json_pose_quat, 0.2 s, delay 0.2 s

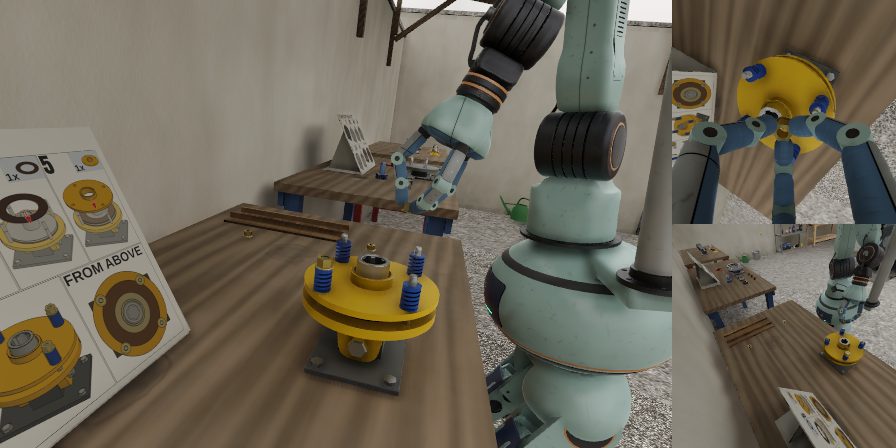R 241 260 1029, 37 13 -92, -92 20 -34, 13, tips 0 -16 145, 12 7 143, -12 7 144. Base. Camera 230 812 1145, 20 -94 -28, -97 -24 11
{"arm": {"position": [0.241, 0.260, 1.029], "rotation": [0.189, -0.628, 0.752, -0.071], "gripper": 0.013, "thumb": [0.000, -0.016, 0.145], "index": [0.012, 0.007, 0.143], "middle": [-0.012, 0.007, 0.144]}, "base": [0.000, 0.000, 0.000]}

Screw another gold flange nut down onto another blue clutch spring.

{"arm": {"position": [0.226, 0.257, 1.021], "rotation": [0.096, -0.793, 0.597, -0.074], "gripper": 0.000, "thumb": [0.000, -0.011, 0.142], "index": [0.005, 0.003, 0.140], "middle": [-0.005, 0.003, 0.140]}}
